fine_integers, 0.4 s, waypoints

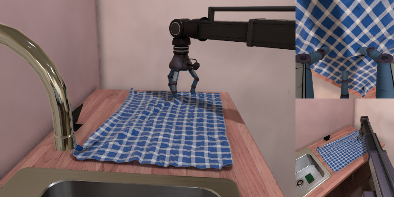R 67 -778 52, 0 0 -100, 78 -63 0, 83, tips 0 -50 147, 43 24 147, -43 24 147. Camera 896 -37 369, -63 -71 -30, -75 66 -1
6692,-77821,5168,-28308,-13573,55,8259,0,-4963,14695,4261,2448,14679,-4264,2437,14650

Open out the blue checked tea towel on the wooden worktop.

19348,-81038,5156,-29163,-11563,81,7253,0,-4704,14645,4107,2389,14704,-4097,2389,14673
